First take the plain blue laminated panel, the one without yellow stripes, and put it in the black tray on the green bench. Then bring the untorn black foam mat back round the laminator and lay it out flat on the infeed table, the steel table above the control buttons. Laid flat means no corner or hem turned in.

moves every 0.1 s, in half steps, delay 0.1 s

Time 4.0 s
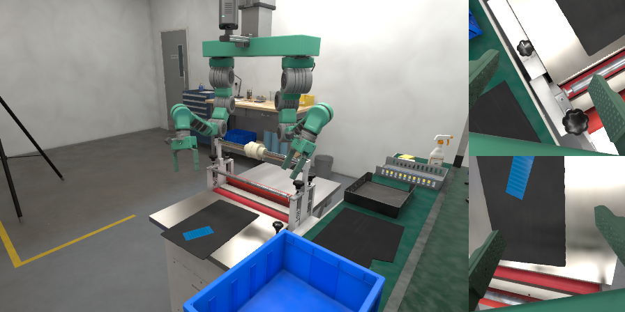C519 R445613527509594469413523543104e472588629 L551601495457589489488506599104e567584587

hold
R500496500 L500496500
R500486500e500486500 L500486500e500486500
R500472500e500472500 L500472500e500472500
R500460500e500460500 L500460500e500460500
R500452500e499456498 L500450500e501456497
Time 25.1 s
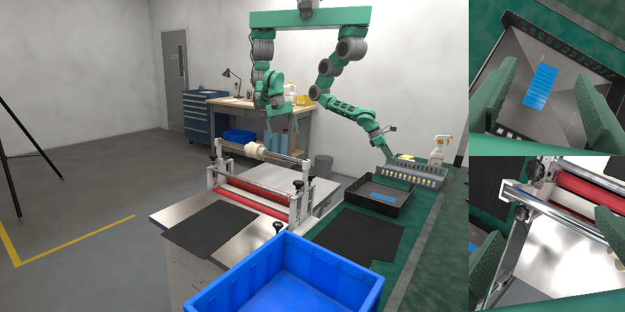C519 R554577540521594475403523505104e539551644 L702614575554580473455500411065e630542677

L503488501
L500498500500498500500
hold
hold
hold
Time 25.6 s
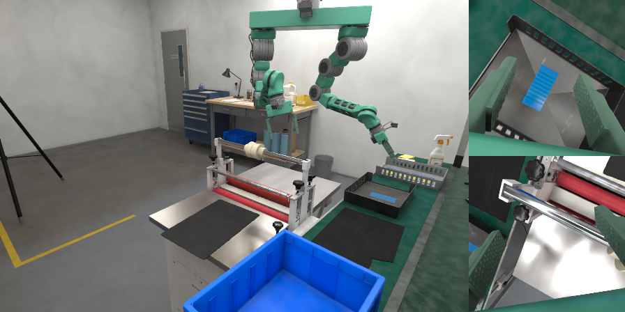C519 R554577540521594475403523505104e539551644 L702611576555580475459500409065e630542677

hold
B502500499
B506500495
B511500489
B517500482
B523499476
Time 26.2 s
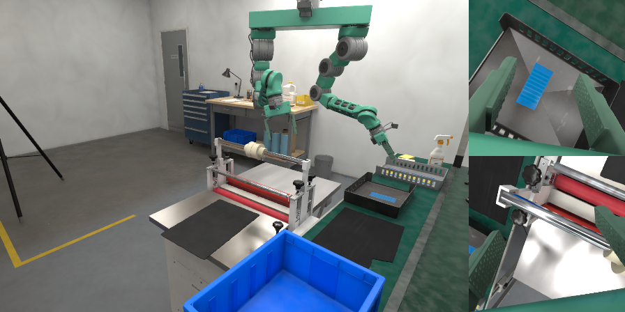C519 R550577537520594474403523508104e537551641 L699611568554580473456500410065e630542671

B529499471
L499500498 B534499466
B539499461
B544499456
B548498451
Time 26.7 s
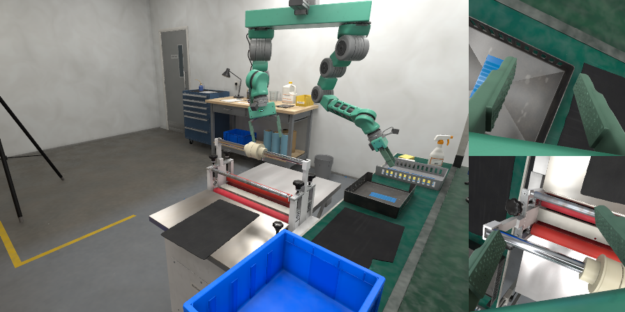C519 R528577526517594472405523521104e530551631 L680611537550580466444500417065e626542648

B553498447
B557498443
B561497439
B563496436
B566496433
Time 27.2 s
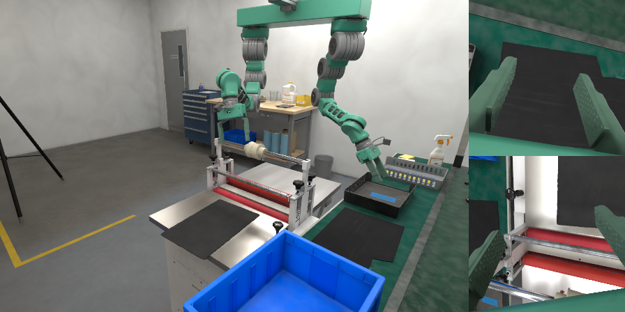C519 R490576514510594469412523541104e515551617 L641611491541580456427500432065e613542612

B569496430
B570496429
B572496427
B572496427
B573495426
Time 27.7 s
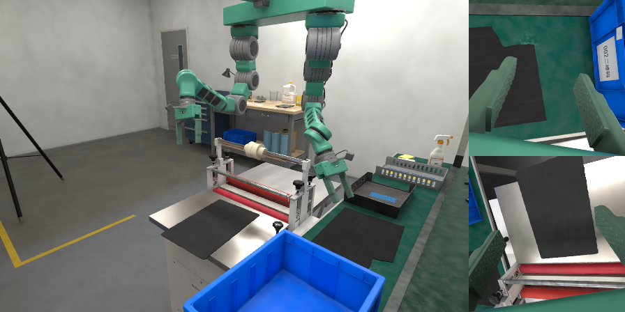C519 R443577512501594467426523564104e494551604 L581611449528580447411500454065e586542573

B574495425
B574495426
B573496427
B570496429
B568496431
